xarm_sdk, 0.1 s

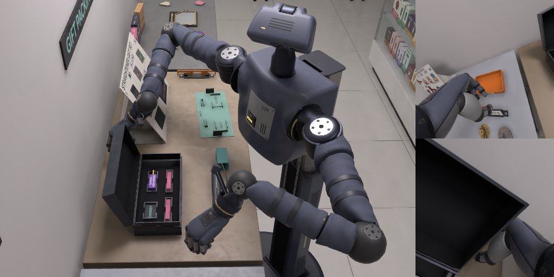R 449 -371 929, 7 13 -99, 87 -49 0, 38, tips 15 11 125, 15 83 126, 6 43 75, -10 40 66, -21 39 59. L 480 249 1082, 0 0 -100, -100 9 0, 10, tips 15 -29 124, 15 -65 125, 6 -43 74, -10 -40 66, -21 -40 60. Base. Camera 882 933 2112, -40 -65 -64, -85 52 1
right.set_servo_cartesian([449.2, -371.4, 929.2, -179.9, -8.3, 60.4])
right.set_gripper_position(335)
right.move_thumb(15.1, 10.5, 124.7)
right.move_index(15.3, 83.4, 125.5)
right.move_middle(5.9, 43.3, 74.5)
right.move_ring(-9.7, 40.5, 66.3)
right.move_little(-20.7, 39.3, 59.4)
left.set_servo_cartesian([479.5, 249.3, 1081.5, 180.0, -0.1, -95.0])
left.set_gripper_position(89)
left.move_thumb(15.3, -29.1, 123.9)
left.move_index(15.1, -65.0, 125.2)
left.move_middle(6.3, -43.4, 73.9)
left.move_ring(-9.6, -39.9, 65.9)
left.move_little(-21.0, -39.5, 59.6)
base.move(0.0, 0.0, 0.0)

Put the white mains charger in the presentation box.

right.set_servo_cartesian([449.7, -368.9, 925.1, -180.0, -9.8, 60.4])
right.set_gripper_position(338)
right.move_thumb(15.4, 9.8, 124.6)
right.move_index(15.6, 82.9, 125.5)
right.move_middle(5.9, 43.3, 74.6)
right.move_ring(-9.8, 40.8, 66.0)
right.move_little(-20.4, 39.3, 59.4)
left.set_servo_cartesian([479.5, 249.0, 1081.5, 180.0, -0.1, -95.0])
left.set_gripper_position(90)
left.move_thumb(15.5, -29.6, 124.0)
left.move_index(14.9, -64.1, 125.1)
left.move_middle(6.2, -43.6, 74.1)
left.move_ring(-9.7, -39.8, 65.8)
left.move_little(-21.7, -39.6, 58.9)
base.move(-0.1, 0.0, 0.0)
